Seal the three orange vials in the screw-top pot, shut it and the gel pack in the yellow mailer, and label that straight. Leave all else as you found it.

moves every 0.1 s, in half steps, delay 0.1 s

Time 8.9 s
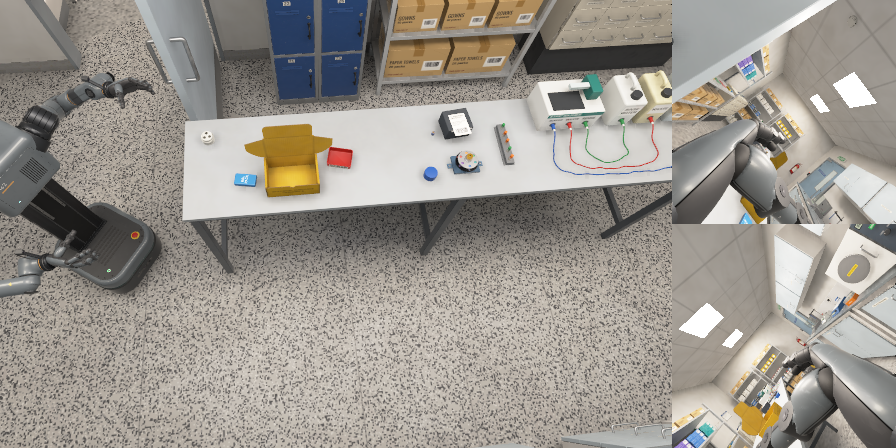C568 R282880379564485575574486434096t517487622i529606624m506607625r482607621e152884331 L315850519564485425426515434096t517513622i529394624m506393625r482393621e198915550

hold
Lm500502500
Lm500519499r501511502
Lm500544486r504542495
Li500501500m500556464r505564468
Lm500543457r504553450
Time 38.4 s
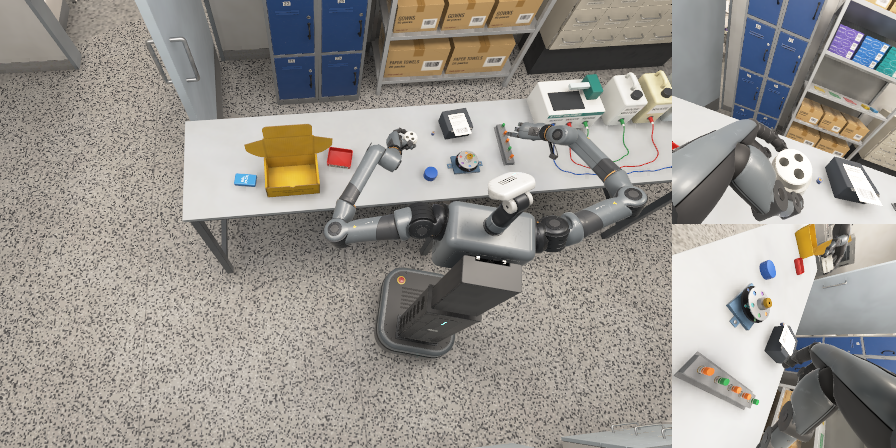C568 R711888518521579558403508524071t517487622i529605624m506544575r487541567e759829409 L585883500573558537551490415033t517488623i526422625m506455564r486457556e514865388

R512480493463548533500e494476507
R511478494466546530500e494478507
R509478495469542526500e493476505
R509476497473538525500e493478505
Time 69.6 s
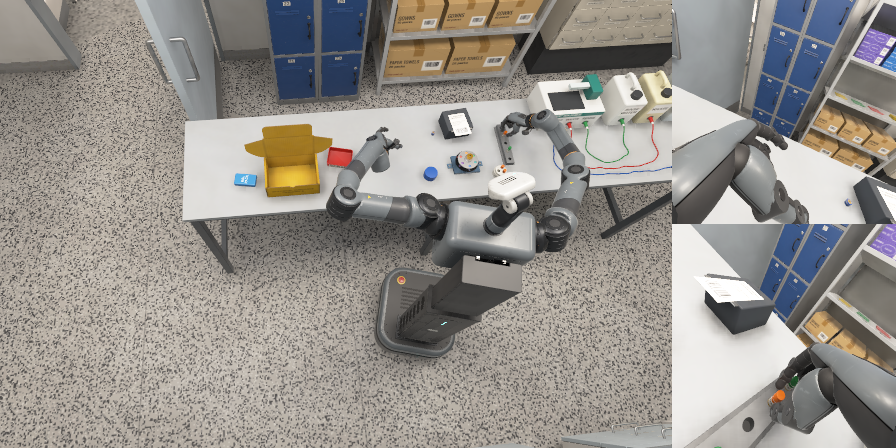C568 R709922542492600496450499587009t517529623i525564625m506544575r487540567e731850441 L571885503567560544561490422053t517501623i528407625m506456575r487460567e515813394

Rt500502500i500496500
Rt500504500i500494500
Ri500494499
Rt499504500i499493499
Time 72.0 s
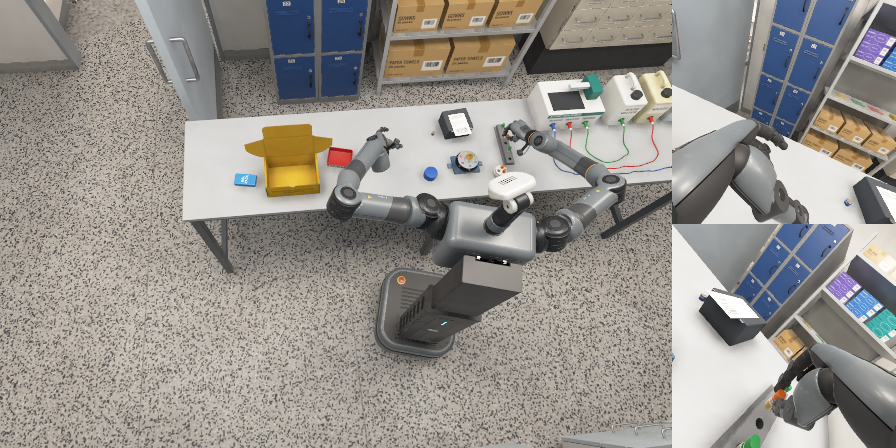C568 R705912527497594535462466586000t516534623i524556624m506545564r487542557e752832422 L571885503567560544561490422053t517501623i528407625m506456575r487460567e515813394

R476484400510526511500
R477482402500528513500
R478484410489526510500e515470460
R478486423480524509500e516482462
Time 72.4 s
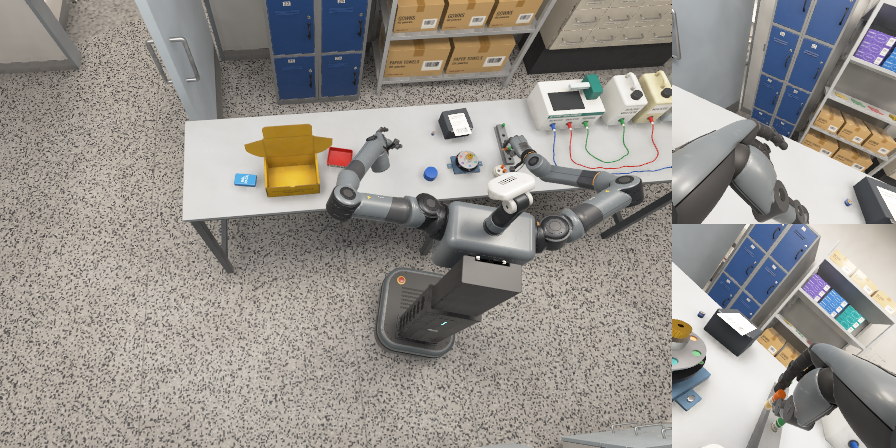C568 R700908507497593538483462591000t516534623i524556624m506545564r487542557e755822413 L571885502567560544561490422053t517501623i528407625m506456575r487460567e515813394

R482488440472518510500e507480474
R487490458467512510500e501474485
R491492471467510508500e495472493
R492496479468508505500e494476500
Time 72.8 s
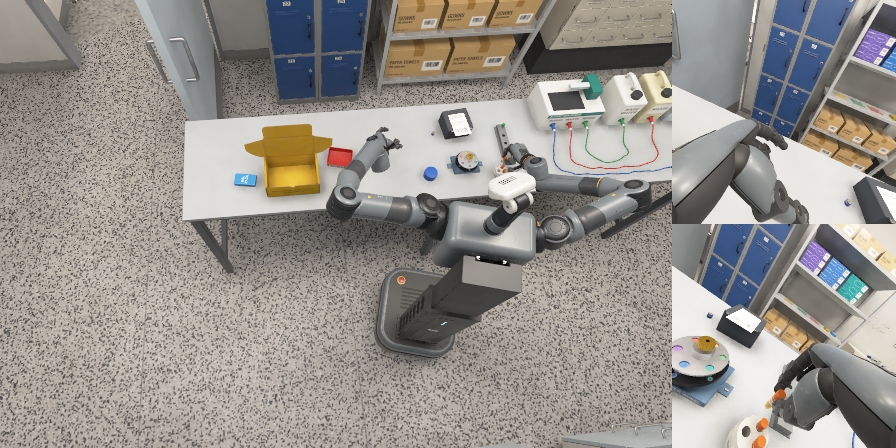C568 R697907496493598517496483598000t516534623i524556624m506545564r487542557e756817409 L571885502567560544561490422053t517501623i528407625m506456575r487460567e515813394

R494500483472506504500e493484505
R494508485478504504500e496494506
R499522492488502502500
R499530498
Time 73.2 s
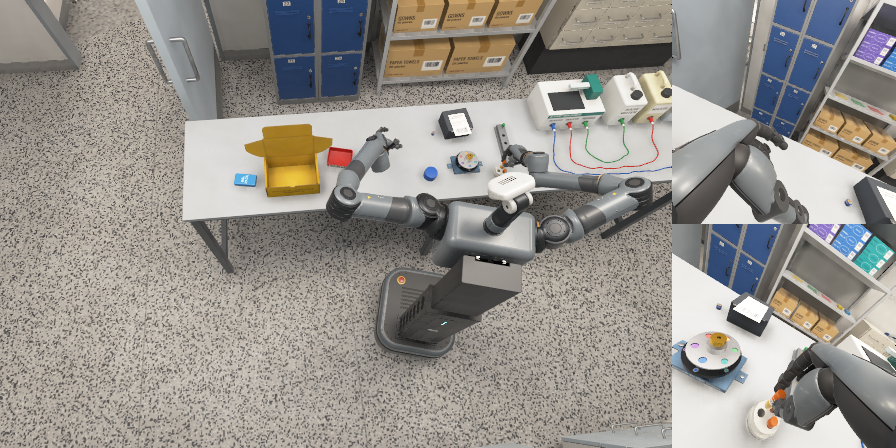C568 R696908492491600502499498600000t516534623i524556624m506545564r487542557e755815409 L570885502567560544561489422053t517501623i528407625m506456575r487460567e515813394

R500522500
hold
hold
hold
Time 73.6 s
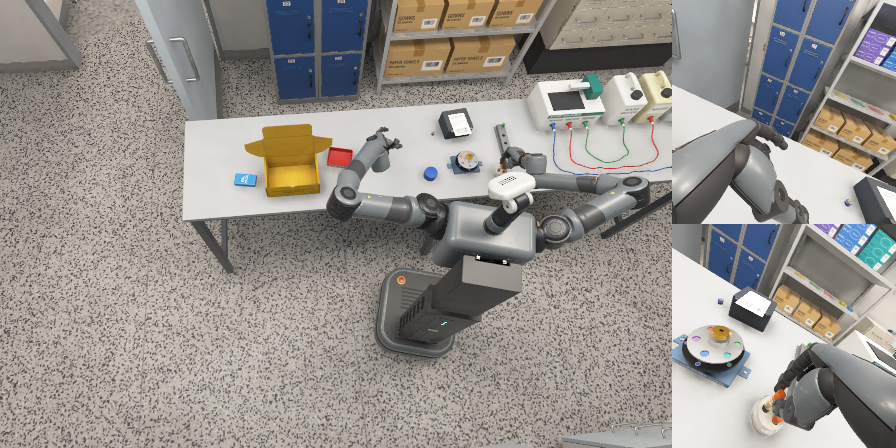C568 R696912492491600501499499600000t516534623i524556624m506545564r487542557e755817411 L571885503567560544561490422053t517501623i528407625m506456575r487460567e515813394

R502502499
R504506500
R503508501
R500508500
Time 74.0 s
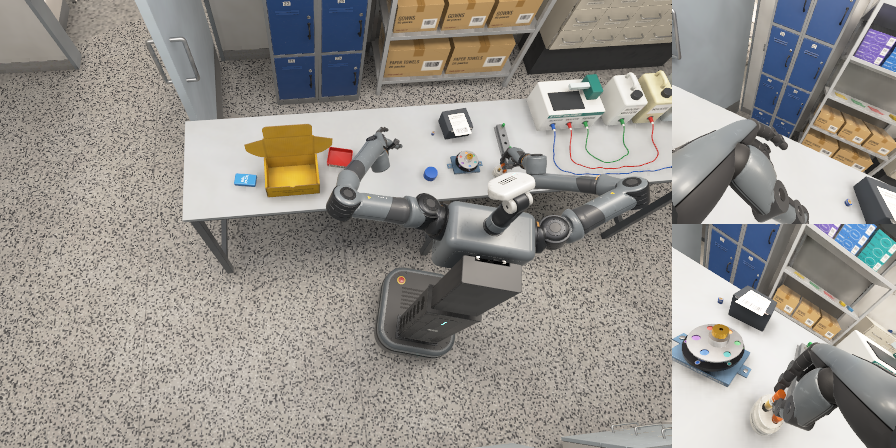C568 R697913492491600501499499600000t516534623i524556624m506545564r487542557e755818411 L571885503567560544561490422053t517501623i528407625m506456575r487460567e515813394

R500506500t506518494r500501500
R502506499
R500508500
R500508500
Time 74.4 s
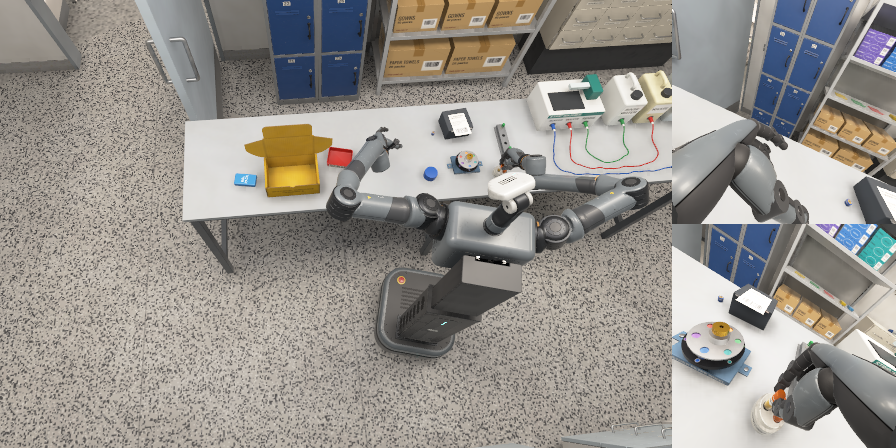C568 R696914492491600501499499600000t517534623i524556624m506545564r486543557e755819412 L570885502567560544561490422053t517501623i528407625m506456575r487460567e515813394

R500508500
R500508500
hold
hold
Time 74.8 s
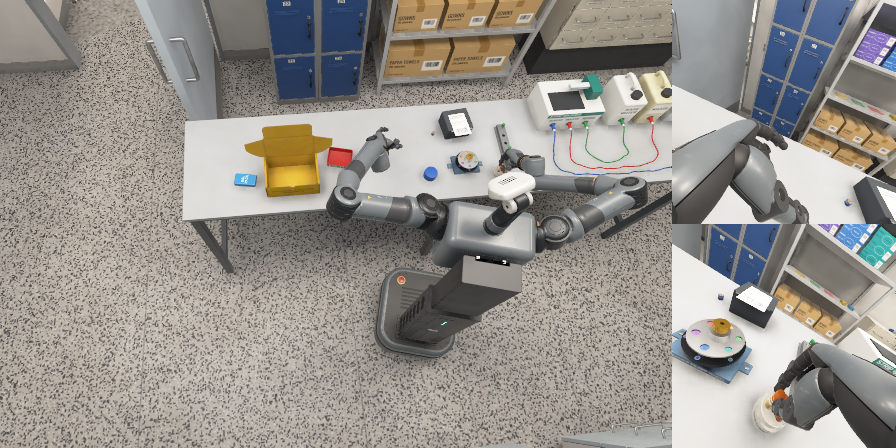C568 R696916492491600501499499600000t517534623i524556624m506545564r486543557e755820412 L571885503567560544561490422053t517501623i528407625m506456575r487460567e515813394

hold
R499512498
R501522497
R500526500
R500524500t504514495i499486494
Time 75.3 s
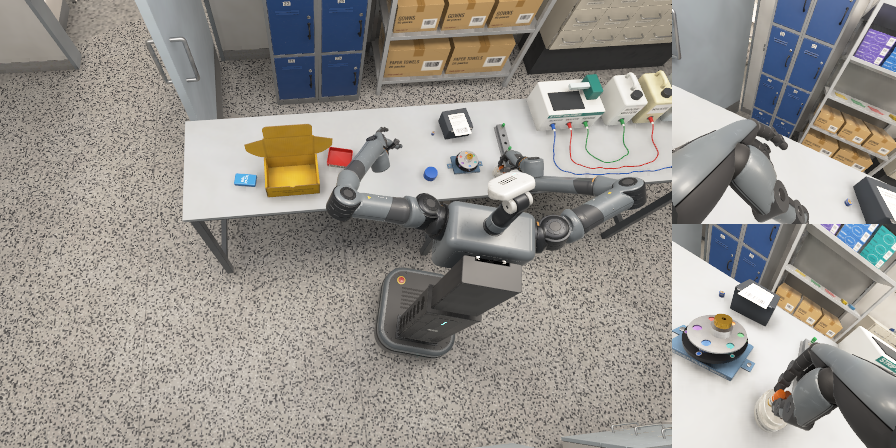C568 R696919492491600501499499600000t517534623i524556624m506545564r486543557e755823414 L571885502567560544561490422053t517501623i528407625m506456575r487460567e515813394

R500514500t501505499i499495499
Rt500499500i500501500
Rt500499500i500501500
Rt500498500i500501500
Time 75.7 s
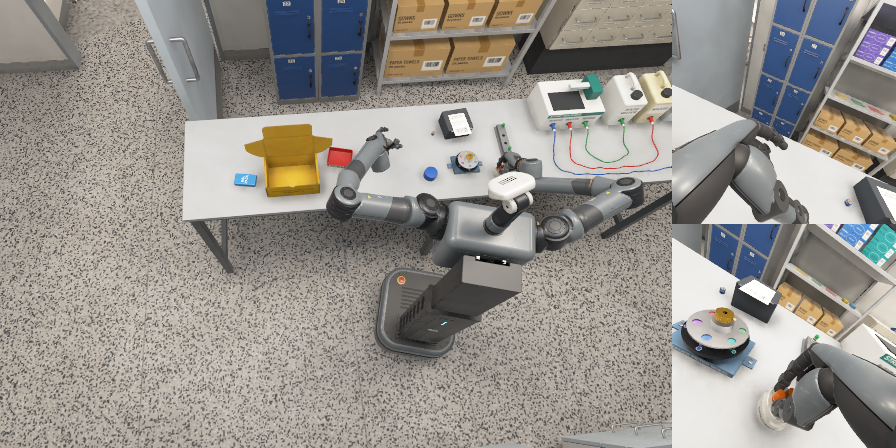C568 R696921492491600501499499600002t517533623i524558625m506545564r486543557e755824414 L571885503567560544561490422053t517501623i528407625m506456575r487460567e515813394

Rt500498500i500502500
Rt501495500i501506500m500500502r500499501
Rt500495500i500506500m500499506r500499505
Rt500497500m500500506
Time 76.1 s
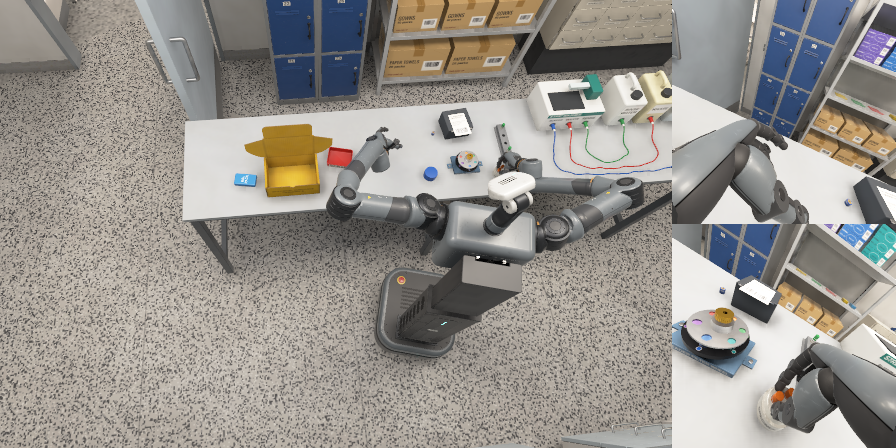C568 R696921492491600501499499600007t517529623i525562625m506545565r486543557e755824414 L571885503567560544561490422053t517501623i528407625m506456575r487460567e515813394

Rm500500506r500499505
Ri500501500m500500506r500499505
hold
Rr500499504
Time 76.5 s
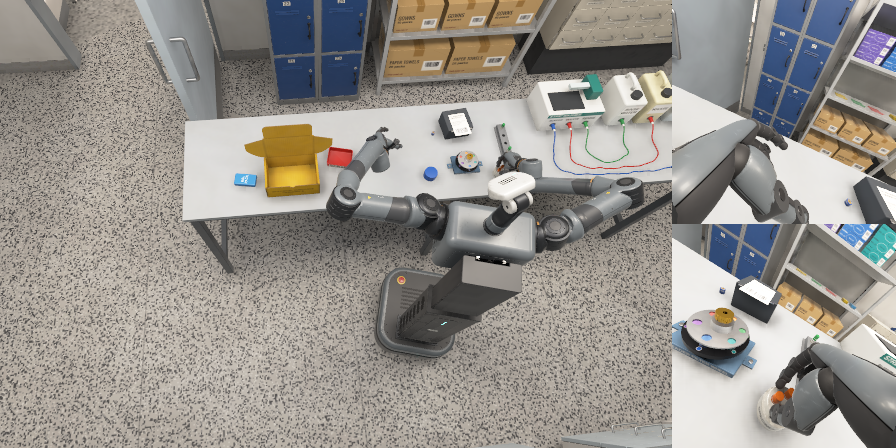C568 R696921492491600501499499600011t517527623i525565625m506544574r487541565e755824414 L571885503567560544561490422053t517501623i528407625m506456575r487460567e515813394

hold
hold
hold
R500486500
R500472500t500497500i500503500
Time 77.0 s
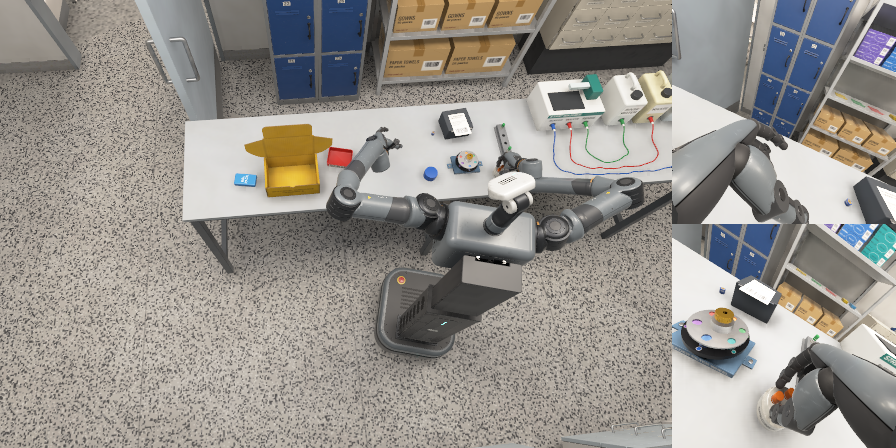C568 R696920492491600501499499600011t517527623i525565625m506544574r487540567e755823414 L571885503567560544561490422053t517501623i528407625m506456575r487460567e515813394

R495456498500498500500t500492500i501509500e497466491
R487452494500492500500t500487500i501514500
R472464489500480500500t500483500i502517500
R459486481500468500500t500482500i502517500
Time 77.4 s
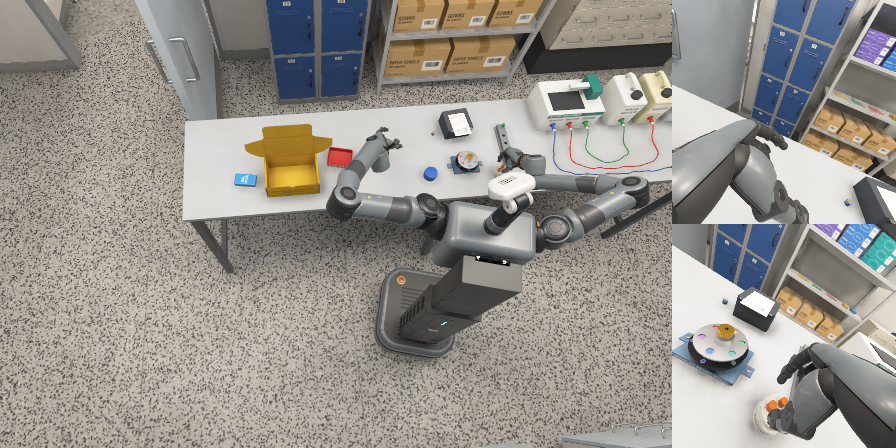C568 R694912491490600501492499600029t517515624i526578625m506544574r487540567e755817411 L570885502567560544561490422053t517501623i528407625m506456575r487460567e515813394

R450496480502462499500t500483500i501515500
R450500480502462499500i501510500
R449500478502462499500
R449500476502462499500
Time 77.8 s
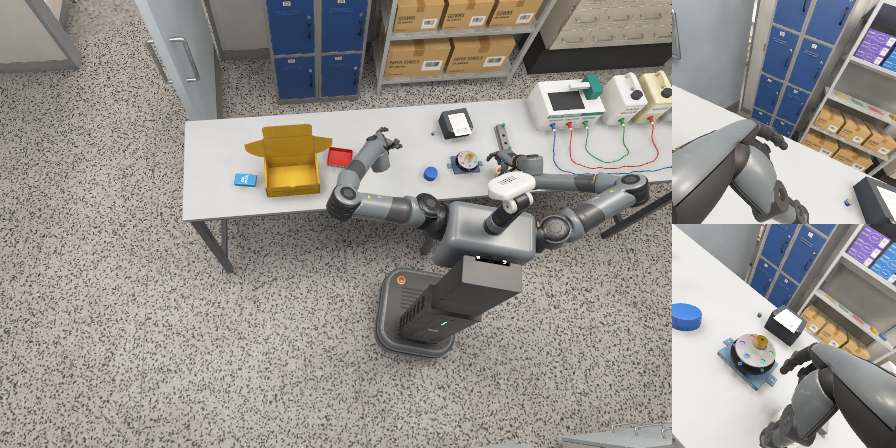C568 R683911486491600499464498593053t517499624i528593625m506544574r487540567e754816414 L571885503567560544561490422053t517501623i528407625m506456575r487460567e515813394

R449498478502462499500
R448498481502462499500
R449498483502462499500
R451500484500462500500
